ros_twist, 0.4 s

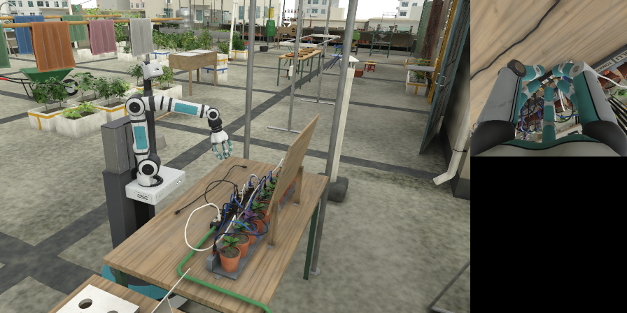R 439 191 191, 26 6 -97, 97 -4 25, 31, tips 0 -23 147, 22 -7 147, 13 19 146, -13 19 147, -22 -7 147. Base. Camera 1231 -1438 983, -37 84 -40, 91 42 3

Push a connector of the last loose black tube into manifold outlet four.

twist: {linear: {x: 0.111, y: -0.227, z: 0.032}, angular: {x: -0.47, y: -0.15, z: 0.97}}
gripper: {position: 0.031}
thumb: {thumb_x: 0.000, thumb_y: 0.000, thumb_z: 0.000}
index: {index_x: 0.000, index_y: 0.000, index_z: 0.000}
middle: {middle_x: 0.000, middle_y: 0.000, middle_z: 0.000}
ring: {ring_x: 0.000, ring_y: 0.000, ring_z: 0.000}
little: {little_x: 0.000, little_y: 0.000, little_z: 0.000}
cmd_vel: {linear: {x: 0.000, y: 0.000}, angular: {z: 0.000}}
